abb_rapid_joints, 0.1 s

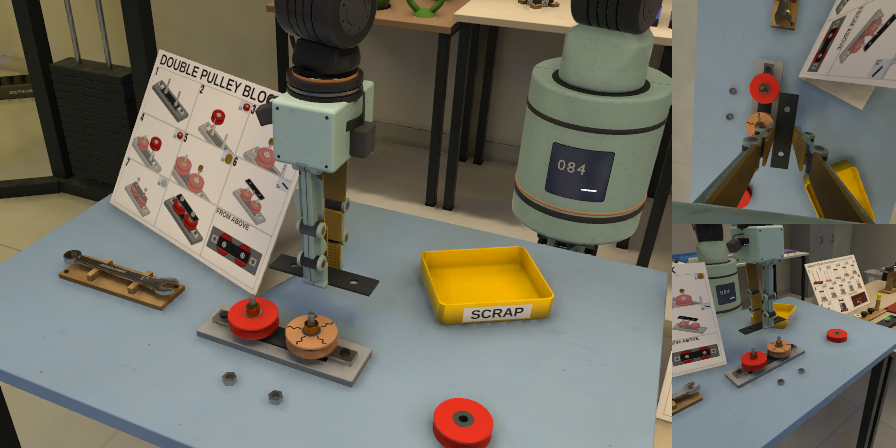R joints 18 44 92 0 42 -107, 841 -260 116, 2 -1 -100, -100 1 -2, 35. Torso joints 152. Camera 1529 75 635, -78 -36 -52, -42 91 0
MoveAbsJ [17.7,44.4,91.9,-0.1,42.5,-107.3], vmax, fine, tool0;
g_MoveTo 34.6;
Set_torso [152.1];

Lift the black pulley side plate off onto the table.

MoveAbsJ [17.1,43.0,97.2,0.1,39.8,-106.6], vmax, fine, tool0;
g_MoveTo 25.2;
